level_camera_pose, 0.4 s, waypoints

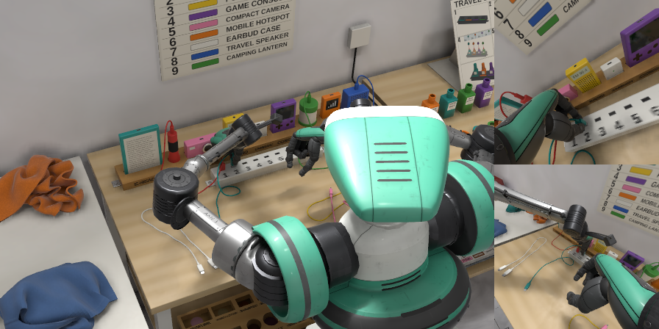R 130 1150 1256, -30 91 -29, -69 0 72, 14, tips 15 27 124, 15 68 126, 6 43 74, -10 40 66, -22 39 60. L -32 1262 1413, 2 100 6, 52 4 -85, 0, tips 15 -36 125, 17 -55 127, 7 -44 66, -10 -42 59, -22 -40 53. Base. Camera 1324, 0 67 74, 100 -1 0
R532788564470591471431500572014t500500500i500500500m500500500r500500500l500500500 L492815603502600506552504415000t500500500i500500500m500500500r500500500l500500500 B500500500

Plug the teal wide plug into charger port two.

Ri500499500m499501500 L492817603502600505553503415000t502486496i502514495m500499498r500499498l500499498
